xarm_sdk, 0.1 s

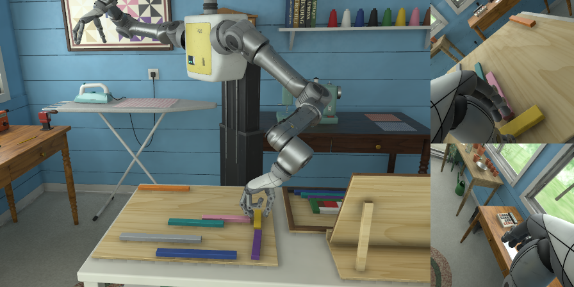R 496 -329 548, 0 0 -100, 100 0 0, 104, tips 9 -10 133, 25 112 135, 7 113 135, -11 113 131. L 296 647 44, 0 0 -100, -76 65 0, 28, tips 15 -29 135, 26 -73 135, 7 -73 136, -11 -44 72. Base. Camera 947 1423 604, -51 -80 -31, -84 54 -2
right.set_servo_cartesian([495.9, -328.9, 547.6, 180.0, 0.2, 89.9])
right.set_gripper_position(850)
right.move_thumb(8.8, -10.0, 133.1)
right.move_index(24.9, 112.2, 134.9)
right.move_middle(6.5, 112.7, 135.3)
right.move_ring(-11.4, 113.1, 131.3)
left.set_servo_cartesian([296.2, 646.7, 44.3, 179.9, 0.0, -130.5])
left.set_gripper_position(229)
left.move_thumb(14.9, -28.5, 134.5)
left.move_index(25.8, -72.6, 135.5)
left.move_middle(6.8, -72.6, 135.6)
left.move_ring(-10.8, -43.6, 71.6)
base.move(0.0, 0.0, 0.0)

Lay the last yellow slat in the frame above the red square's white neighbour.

right.set_servo_cartesian([495.7, -329.0, 547.7, 180.0, 0.2, 89.9])
left.set_servo_cartesian([284.1, 633.2, 44.7, 179.9, 0.0, -130.5])
left.set_gripper_position(234)
left.move_thumb(15.4, -28.3, 134.6)
left.move_middle(6.8, -73.1, 135.6)
left.move_ring(-10.8, -43.6, 71.3)
base.move(-0.1, 0.2, 0.0)
